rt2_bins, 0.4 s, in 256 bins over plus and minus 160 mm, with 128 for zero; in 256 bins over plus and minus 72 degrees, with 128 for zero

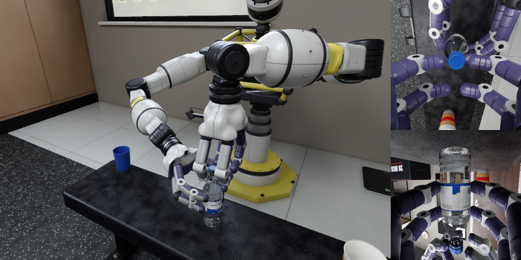R 924 107 541, 40 88 -26, -91 42 0, 54, tips 30 -40 234, 29 39 234, -29 39 234, -29 -39 234. L 926 141 640, 0 0 -100, -100 -6 0, 39, tips 30 34 212, 29 -31 210, -29 -21 207, -29 21 207. Camera 1478 376 1070, -78 -46 -43, -50 86 -1

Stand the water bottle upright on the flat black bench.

0 128 128 128 128 128 128 205 128 128 128 128 128 128 128 128 128 128 128 128 124 127 133 128 128 147 209 128 124 127 128 131 128 128 126 129 128 129 129
